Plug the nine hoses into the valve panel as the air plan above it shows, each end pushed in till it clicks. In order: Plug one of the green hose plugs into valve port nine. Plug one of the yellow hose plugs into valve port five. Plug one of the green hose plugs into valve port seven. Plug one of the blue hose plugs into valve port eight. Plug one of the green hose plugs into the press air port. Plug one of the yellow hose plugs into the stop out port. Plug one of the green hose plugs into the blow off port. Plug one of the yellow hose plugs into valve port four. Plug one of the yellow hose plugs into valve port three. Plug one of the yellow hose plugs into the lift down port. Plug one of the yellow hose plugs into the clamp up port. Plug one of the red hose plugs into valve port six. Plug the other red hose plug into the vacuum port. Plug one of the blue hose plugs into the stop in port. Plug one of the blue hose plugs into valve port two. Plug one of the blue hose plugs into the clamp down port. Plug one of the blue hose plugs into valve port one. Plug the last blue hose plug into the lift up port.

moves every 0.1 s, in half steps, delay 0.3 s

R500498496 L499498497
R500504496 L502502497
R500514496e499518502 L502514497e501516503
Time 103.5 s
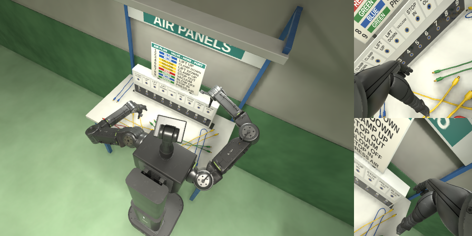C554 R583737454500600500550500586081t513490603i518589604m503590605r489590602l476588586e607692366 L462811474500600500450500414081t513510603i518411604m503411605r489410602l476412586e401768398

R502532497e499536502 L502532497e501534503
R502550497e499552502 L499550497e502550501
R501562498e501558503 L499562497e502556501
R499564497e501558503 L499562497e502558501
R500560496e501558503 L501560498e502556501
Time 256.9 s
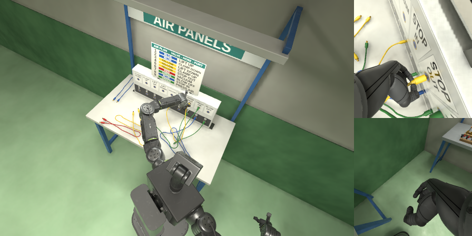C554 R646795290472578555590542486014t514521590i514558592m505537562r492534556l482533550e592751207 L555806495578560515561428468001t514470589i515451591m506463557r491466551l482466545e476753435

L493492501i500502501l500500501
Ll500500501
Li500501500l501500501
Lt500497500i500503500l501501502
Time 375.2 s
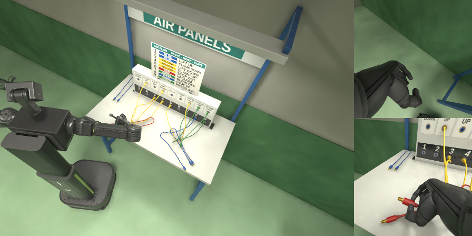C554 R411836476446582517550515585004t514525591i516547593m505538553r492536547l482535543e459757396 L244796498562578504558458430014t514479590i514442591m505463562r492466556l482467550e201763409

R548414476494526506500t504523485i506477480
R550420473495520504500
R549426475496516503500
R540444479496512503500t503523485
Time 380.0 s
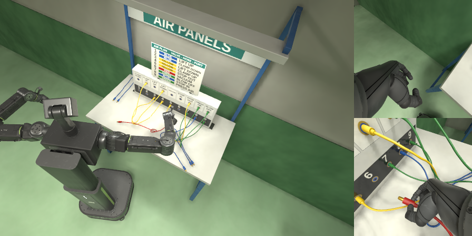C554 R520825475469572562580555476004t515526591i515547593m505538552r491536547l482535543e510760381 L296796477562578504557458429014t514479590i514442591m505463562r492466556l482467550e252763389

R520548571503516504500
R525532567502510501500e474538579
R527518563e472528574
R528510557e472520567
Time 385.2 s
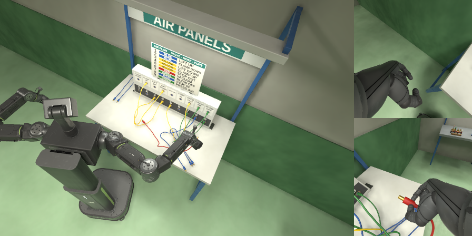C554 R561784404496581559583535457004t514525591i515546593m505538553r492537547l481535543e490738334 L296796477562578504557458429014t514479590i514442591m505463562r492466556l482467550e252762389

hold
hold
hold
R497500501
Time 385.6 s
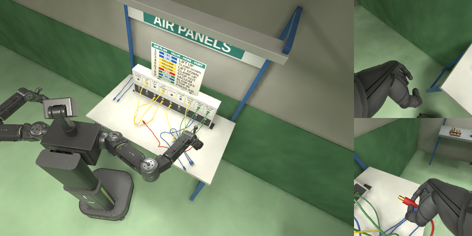C554 R562784403497581558583534456004t514525591i515546593m505538553r492537547l481535543e490737334 L296796477562578504557458429014t514479590i514442591m505463562r492466556l482467550e252762389

hold
hold
hold
hold
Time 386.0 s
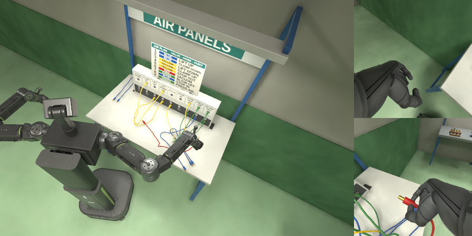C554 R562784403497581558583534456004t514525591i515546593m505538553r492537547l481535543e490737334 L296796477562578504557458429014t514479590i514442591m505463562r492466556l482467550e252762389

hold
hold
R510498494
R521498487502502501500
R543498476501504503500
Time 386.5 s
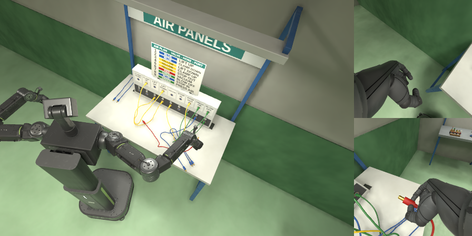C554 R562784403497581558583534456004t514525591i515546593m505538553r492537547l481535543e490737334 L296796477562578504557458429014t514479590i514442591m505463562r492466556l482467550e252762389

R560500467501506503500
R575500460501508503500
R582500456502508501500t501513494i503486490
R582498456502510501500t502515492i504484488
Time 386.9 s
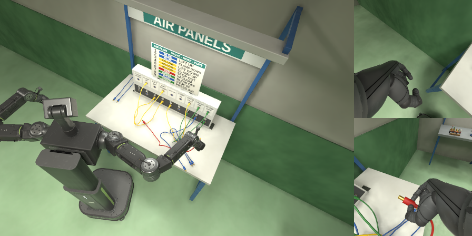C554 R566784401497581559582535456004t514525591i515546593m505538553r492537547l481535543e491738335 L296796477562578504557458429014t514479590i514442591m505463562r492466556l482467550e252762389

R576498458502508501500t502517490i504482486
R563498466500508500500t502519489i504480484
R544498474t502521487i505479482
R524498486t503523485i506477480
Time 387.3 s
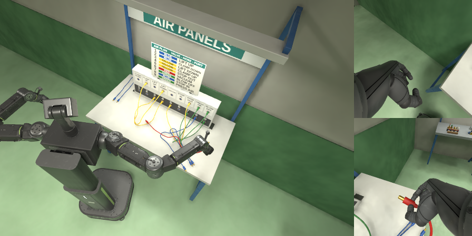C554 R580784394498580560580537452004t514525591i515546593m505538553r492537547l481535543e495741340 L296796477562578504557458429014t514479590i514442591m505463562r492466556l482467550e252762389

R510498494
Rt502519489i505480484r500500499
Rt501514492i504484488m500501499l500501499
Rt501511494i503487491
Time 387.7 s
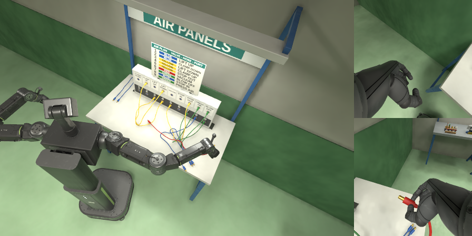C554 R587784390499580560578538450004t514526591i515546593m505538553r492537547l481535543e499744345 L296796477562578504557458429014t514479590i514442591m505463562r492466556l482467550e252762389

Rl501500500
hold
hold
R497490498502502501500
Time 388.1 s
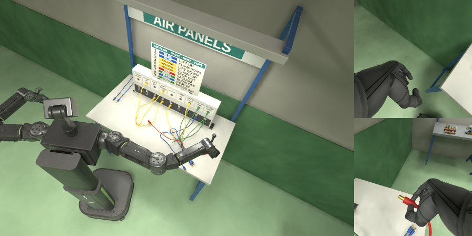C554 R588784390500580560578537450004t514526591i515547593m505538552r492537546l481536542e499744345 L296796477562578504557458429014t514479590i514442591m505463562r492466556l482467550e252762389

R496478500504502500500
R493458501510504499500
R490440501513504498500
R486426501516506495500m500499501
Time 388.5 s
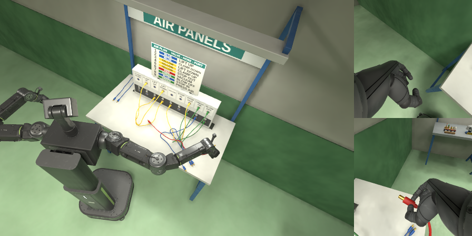C554 R588783390500580560578538450005t515525591i515546593m505539552r492537546l482535542e499744345 L296796477562578504557458429014t514479590i514442591m505463562r492466556l482467550e252762389

R485420503518506496500
R484418505518508496500t500513494i503486490
R484418505518508496500t501515492i504484488
R485418506518508496500t501517490i504482486
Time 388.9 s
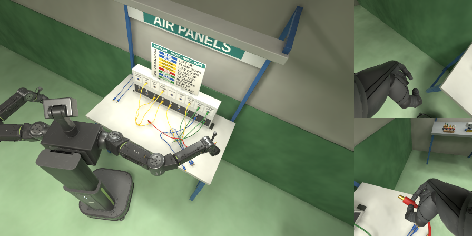C554 R586773391503575566577540450004t515525591i515546593m505538552r492537546l482535542e498742343 L296796477562578504557458429014t514479590i514442591m505463562r492466556l482467550e252762389

R486418504518508496500t502519489i504480484
R486420504518508496500t502521487i505479482
R486424504518508496500t503523485i505477480
R487440502515506497500
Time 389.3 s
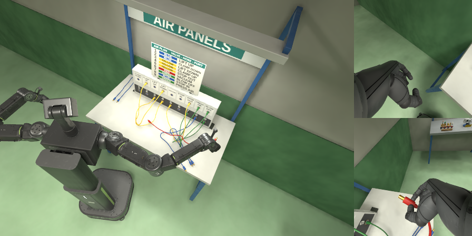C554 R584759392508568573575544451004t514525591i515546593m505538552r492537546l482535542e495739341 L296796477562578504557458429014t514479590i514442591m505463562r492466556l482467550e252762389

R492456502511504497500
R496476500
hold
hold
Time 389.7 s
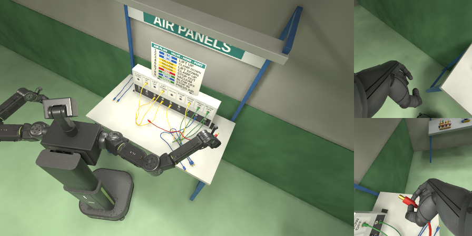C554 R582747393513560579574547452004t514526591i516546593m505538552r492537546l482535542e494736340 L296796477562578504557458429014t514479590i514442591m505463562r492466556l482467550e252762389

hold
hold
hold
R503492495503502499500
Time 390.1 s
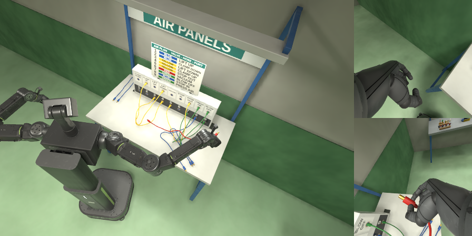C554 R582745393514559579574547452004t514526591i516547593m505538552r492537546l482535542e494736340 L296796477562578504557458429014t514479590i514442591m505463562r492466556l482467550e252762389

R510482490504504500500
R520466481508508498500
R529452473509510496500
R536442468513514493500
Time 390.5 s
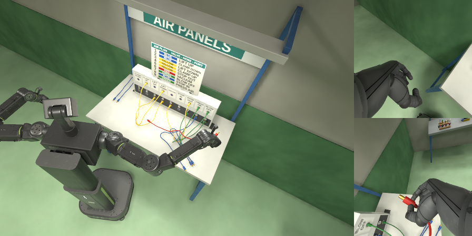C554 R582744392514558580574547452004t514526591i516547593m505538552r492537546l482535542e494736340 L296796477562578504557458429014t514479590i514442591m505463562r492466556l482467550e252762389

R541438463513516493500
R540438465513516493500
R537440466513516493500
R529452473510512494500
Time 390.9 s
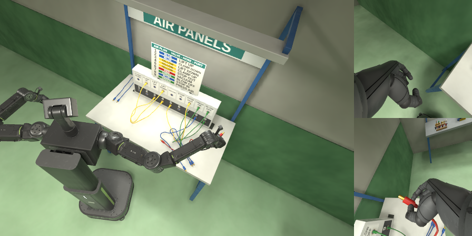C554 R588736388520553582572549450004t514526591i516547593m505538552r492537546l482535542e495734343 L296796477562578504557458429014t514479590i514442591m505463562r492466556l482467550e252762389

R521464480507510495500
R513480489
Rt503521487i505478482
Rt503516491i504482486m500501499
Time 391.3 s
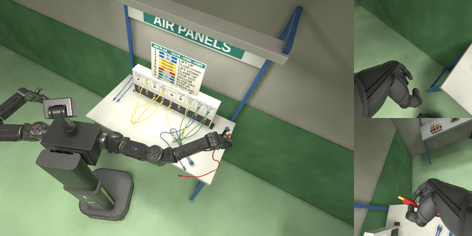C554 R594727382528547584569550448003t514526591i516547593m505538552r492537546l482535542e498730350 L296796477562578504557458429014t514479590i514442591m505463562r492466556l482467550e252762389

Rt502511494i503486490
R498498499
hold
Ri503487491m500499501
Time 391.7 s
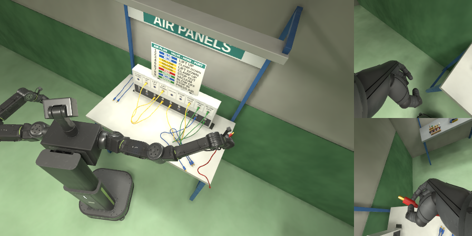C554 R595725382530546584569550448004t514526591i515547593m505538552r492537546l482535542e498729353 L296796477562578504557458429014t514479590i514442591m505463562r492466556l482467550e252762389

hold
R496498500
hold
hold
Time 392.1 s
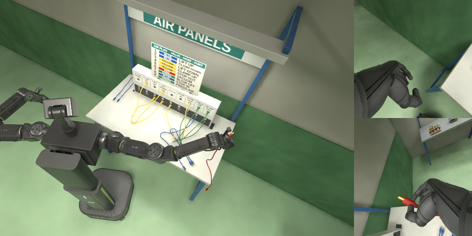C554 R596725382531546584569550447004t514526591i515546593m505538552r492537546l482535542e498729353 L296796477562578504557458429014t514479590i514442591m505463562r492466556l482467550e252762389

hold
R498498499
hold
hold
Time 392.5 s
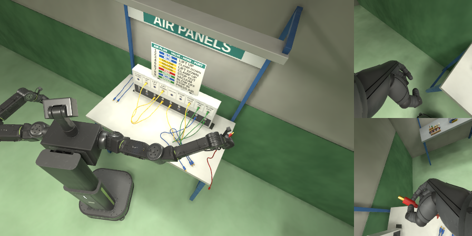C554 R595725382531546583569550447004t514526591i515546593m505538552r492537546l482535542e498729352 L296796477562578504557458429014t514479590i514442591m505463562r492466556l482467550e252762389

hold
hold
hold
hold
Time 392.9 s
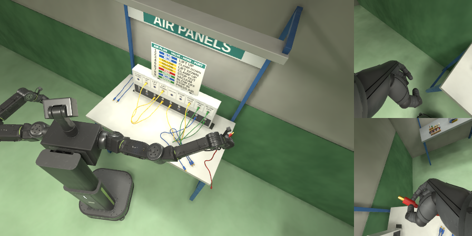C554 R595725382531546584569550447004t514525591i515546593m505538552r492537546l482535542e498729352 L296796477562578504557458429014t514479590i514442591m505463562r492466556l482467550e252762389

hold
hold
hold
hold
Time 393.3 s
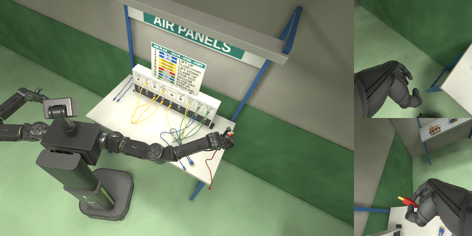C554 R595725382531546584569550447004t514525591i515546593m505538552r492537546l482535542e498729352 L296796477562578504557458429014t514479590i514442591m505463562r492466556l482467550e252762389

hold
hold
hold
hold
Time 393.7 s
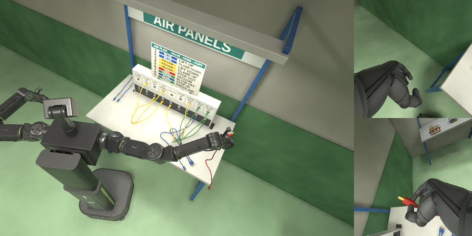C554 R595725382531546584569550447004t514525591i515546593m505538552r492537546l482535542e498729352 L296796477562578504557458429014t514479590i514442591m505463562r492466556l482467550e252762389

hold
hold
hold
hold
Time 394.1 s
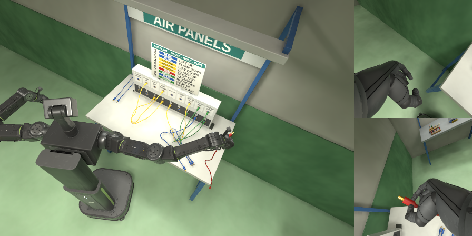C554 R595725382531546584569550447004t514525591i515546593m505538552r492537546l482535542e498729352 L296796477562578504557458429014t514479590i514442591m505463562r492466556l482467550e252762389

hold
hold
hold
hold
